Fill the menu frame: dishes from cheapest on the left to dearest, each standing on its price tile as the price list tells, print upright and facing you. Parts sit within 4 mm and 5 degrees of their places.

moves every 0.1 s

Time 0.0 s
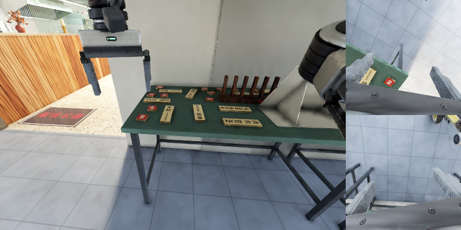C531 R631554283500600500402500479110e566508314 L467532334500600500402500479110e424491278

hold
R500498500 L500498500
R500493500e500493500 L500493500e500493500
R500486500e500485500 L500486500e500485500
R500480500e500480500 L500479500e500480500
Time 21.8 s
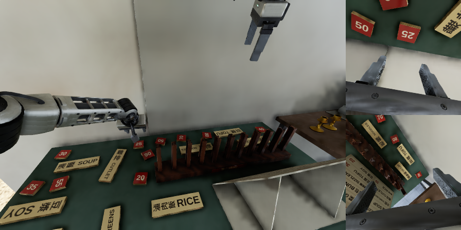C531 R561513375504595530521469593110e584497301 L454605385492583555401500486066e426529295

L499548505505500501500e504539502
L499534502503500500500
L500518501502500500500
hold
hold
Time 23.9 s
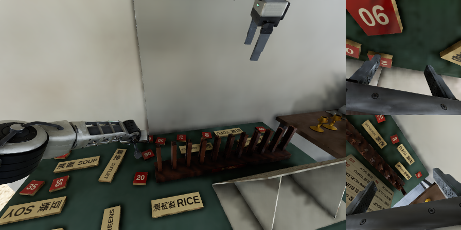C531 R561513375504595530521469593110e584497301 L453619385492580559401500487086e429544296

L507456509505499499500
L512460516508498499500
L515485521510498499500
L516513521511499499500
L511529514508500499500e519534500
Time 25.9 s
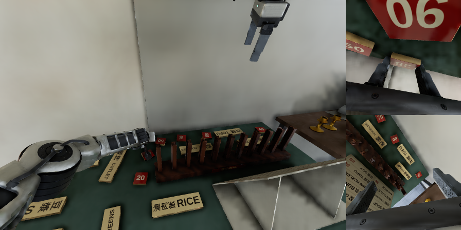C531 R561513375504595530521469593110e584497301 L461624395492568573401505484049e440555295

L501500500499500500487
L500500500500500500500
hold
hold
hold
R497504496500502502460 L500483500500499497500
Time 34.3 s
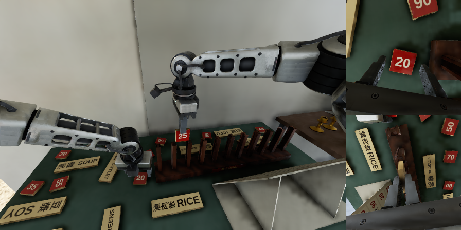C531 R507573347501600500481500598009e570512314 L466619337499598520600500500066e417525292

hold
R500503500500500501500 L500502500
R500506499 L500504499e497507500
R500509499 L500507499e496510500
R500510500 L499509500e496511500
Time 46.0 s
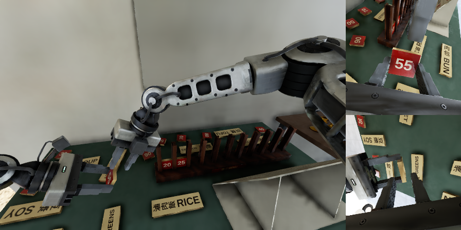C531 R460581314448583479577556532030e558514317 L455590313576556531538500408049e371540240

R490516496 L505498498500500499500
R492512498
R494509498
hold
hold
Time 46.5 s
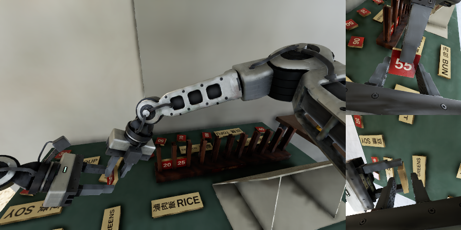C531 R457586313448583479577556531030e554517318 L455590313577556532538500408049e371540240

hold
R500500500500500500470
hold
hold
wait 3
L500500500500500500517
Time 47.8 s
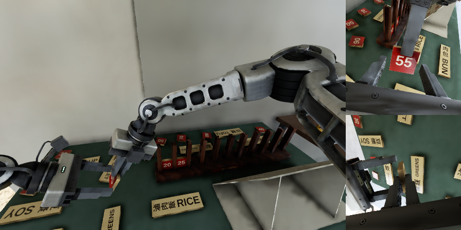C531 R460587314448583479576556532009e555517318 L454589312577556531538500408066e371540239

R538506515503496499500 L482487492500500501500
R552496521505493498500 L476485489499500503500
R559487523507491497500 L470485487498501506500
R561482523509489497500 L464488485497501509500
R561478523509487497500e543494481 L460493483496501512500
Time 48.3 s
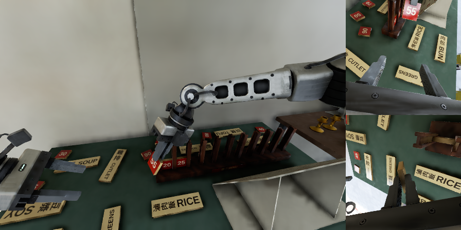C531 R489582326454587482572548551009e578518314 L438582305570565529537501407066e369537226

R561475523509485496500e538493479 L459498482495501514500
R561474523510485495500 L458503482494501515500
R560473522510484495500 L458508481494501516500
R560472522509483495500 L459512481494501517500
R560472522509482494500 L459516481494501517500
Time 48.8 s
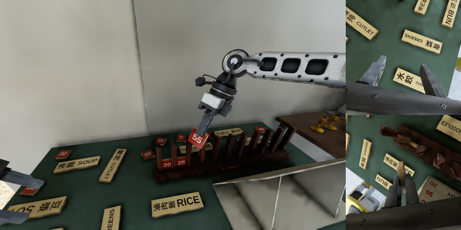C531 R523567338466593486555531577009e597517302 L415585295549585520536502407066e369537215

R560473522510481494500e515494485 L460521482493501517500
R560474522509480493500 L463525483493501518500
R561475523509479493500 L466528484493502518500
R562478524509477492500 L468531485493502517500
R563486524509475491500 L472534486494501516500
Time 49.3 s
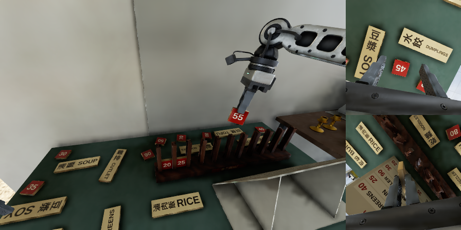C531 R556554351482598493522511597009e604516296 L396600286519598508533501405066e370538211

R563497525509473490500e504500496 L477536488495501514500
R555515523508473490500 L483534492495501512500
R540535519506476490500 L488532495496501510500
R523544514504483492500 L493527497498500507500
R509538509502491496500 L497521498499500504500
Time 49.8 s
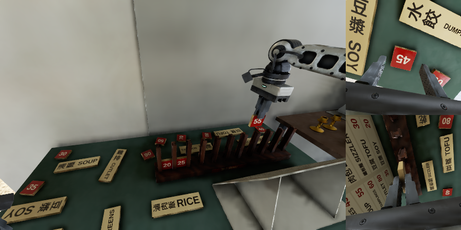C531 R578569360499600499482501598009e607520294 L389617282501600501531500405066e369539215

R502525504501496498500 L499513499499500502500
R500511502 L500506500
L500501500
R500500500
hold
R499502500 L500501500500501500500
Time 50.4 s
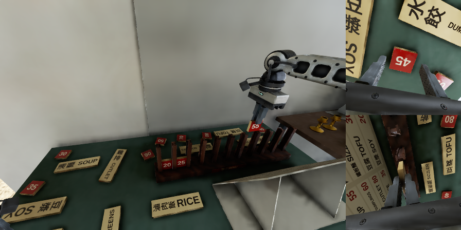C531 R578573361500600500480500598009e607522295 L389620282500600500531500405066e369540217

R499505499500501501500 L500503500500503500500
R499508499 L500506500500504500500
R500509499 L500508500
R500513500 L500509500
R500518500 L500509500
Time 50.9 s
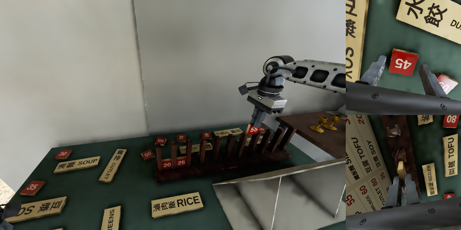C531 R578578361499600500481500598009e607524295 L389623282500600500527500404066e369540218

R500528500 L500508500
R500538500e500508502 L500506500
R500545500e498510505 L500503500
R500547500e497512506 L500501500
R500541500
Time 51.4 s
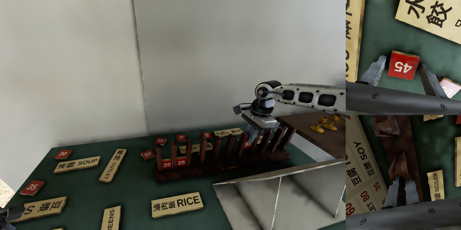C531 R578599361499600499481500598009e607529297 L389626282500600500527500404066e369541219

R500529500
R500516500
R500506500
hold
hold
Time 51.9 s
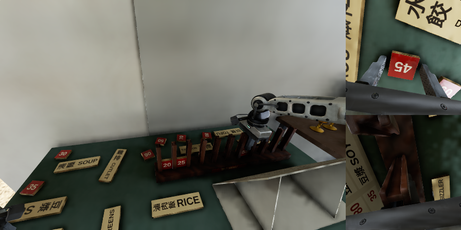C531 R577607361499600500481500598009e606532298 L389626282500600500527500404066e369541219

R500500500500500500521 L500500500500500500470
hold
hold
hold
hold
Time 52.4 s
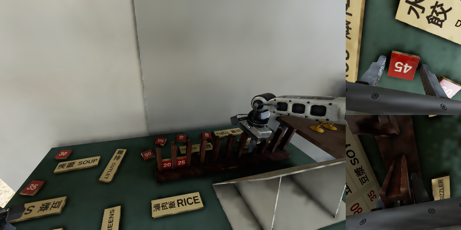C531 R577607361499600500481500598030e606532298 L389626282500600500527500404061e369541219

hold
hold
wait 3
R500482500 L500486500500498499500
R500463500 L502471501499494498500
R500450500 L509464503498482494500
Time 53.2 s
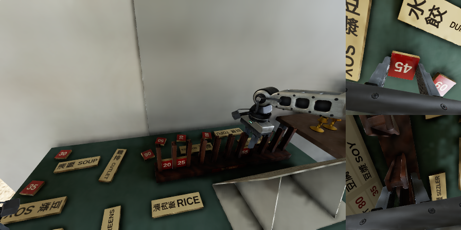C531 R578599361499600500481500598030e607530296 L389619282502600500531499405049e369540217

R500448499500501500500 L518466506497471490500
R495454497500508502500 L527470510494464488500
R487463492499517505500e501495498 L534475513491460486500e499494516
R473470484499525508500e505490491 L539481515489459486500
R460475476498531510500 L541485516487459487500
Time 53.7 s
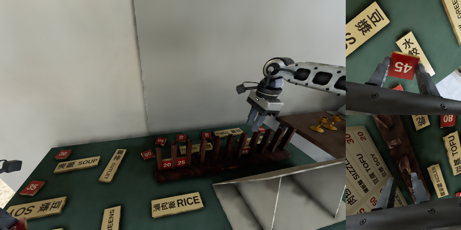C531 R571576357492600501504500600030e609524292 L404604288526597496581476447049e369537222

R451477471497534511500 L543489515485460487500
R447482469495534511500 L544490517483461488500
R444485468494533512500 L546491518481463488500
R443488468493532512500e499493499 L547492519480465488500
R442491468492531512500e495490503 L548493519478466489500
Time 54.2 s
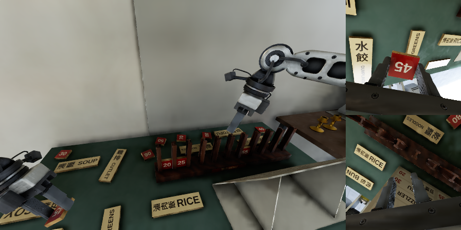C531 R542566340473596503561514578030e610521290 L429598298551586493584452523049e370537238

R440495468491531512500e492490507 L548494519476467490500
R440499469490530512500e488490511 L549494520475469490500
R439502471489529512500e483488515 L550493520474471490500
R439507473488528512500e477488519 L551493520473473490500e516501535
R439513475487527512500e472488522 L550492521473475491500
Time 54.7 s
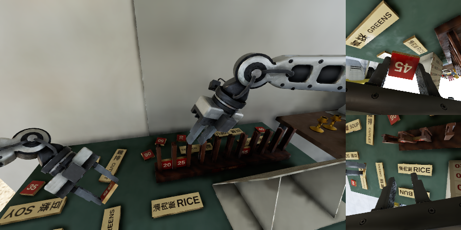C531 R510566324456590506587540529030e602514297 L457595308571569489544467583049e377538257

R443521480487525512500e467490524 L548491520475478492500
R449526485488522510500e464495525 L545491518478482493500
R461527492492515508500e469500521 L536492515483487495500
R473525498495509505500 L526493511489492497500
R483521501497504503500 L514495506494496498500
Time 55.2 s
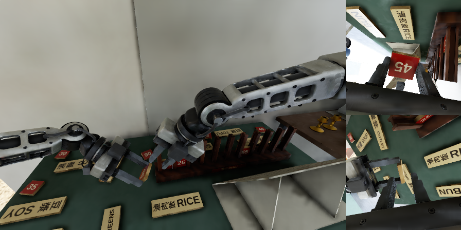C531 R486579317446584507583555490030e585512308 L479590317582557489515499599049e387539272

R488517501
R491513501
R493509501 L500500500
R497505501
hold
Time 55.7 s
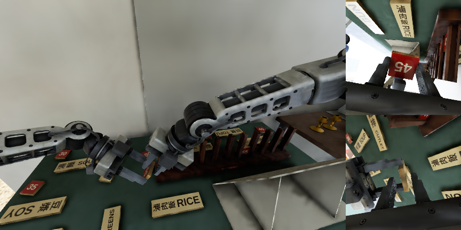C531 R482585317445583507582556489030e580514312 L480590318582556488514500599049e388539273

hold
hold
R500500500500500500470
hold
hold
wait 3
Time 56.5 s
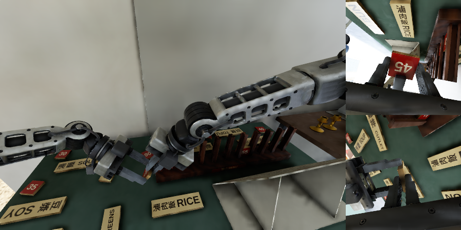C531 R482585317445583507582556489009e580514312 L480590318582556488514500599049e388539273

L500500500500499500517
hold
L500500500500500500500
hold
R506503499 L493495501
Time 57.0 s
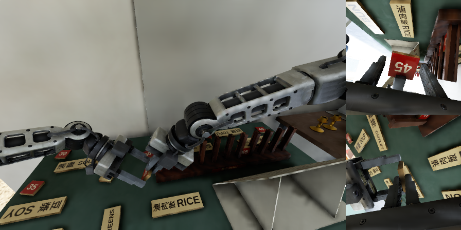C531 R482585317445583507582556489009e580514312 L480590318582556489513500599066e388539273

R516509498501500500500 L480487503500499501500
R529510498503496498500 L465479506499496503500
R540504500506489495500e532501482 L454476510497492505500
R546495505509484492500 L446479514495488508500
R548489510511480491500 L442484518494485510500
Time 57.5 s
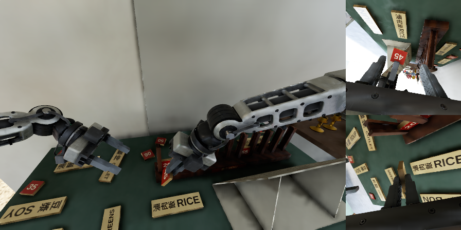C531 R499587318449586507586551506009e594516304 L459579322579562496501505600066e381532263

R548485514511478490500 L440490521494483510500
R546482517510477490500 L439495523494481510500
R544480520510476489500 L438501525493478510500
R543479522510476489500 L439505527494477510500
R542478523509475490500e508497488 L440510528495476510500
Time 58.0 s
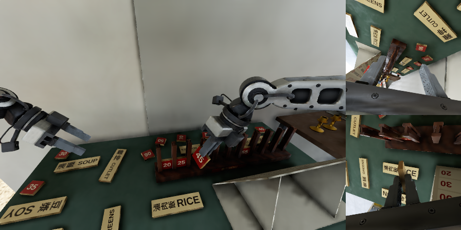C531 R524578327463593506581530551009e608519292 L426577335564576515462513592066e378527256

R540478524508474490500 L441513529496474510500
R539478525507473489500 L442517530497473509500
R539478527506472489500 L443521530498472508500e505499509
R538480528506471489500 L445525530499471507500
R537482528506470489500 L447528529501471506500
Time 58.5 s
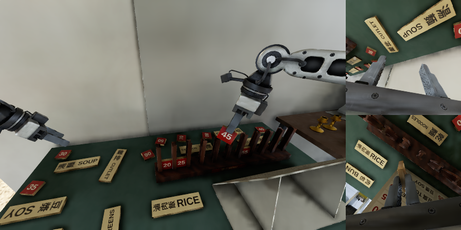C531 R545566341478598502547508588009e609517290 L394587351538585537420509560066e380527260

R536487529505469489500 L449533528502471505500
R535492530503467488500 L451537528504470505500
R530503527502468488500 L458541525505471504500
R522515522501472490500e489498511 L465544520506473503500
R513523515500479493500 L476542514506478502500
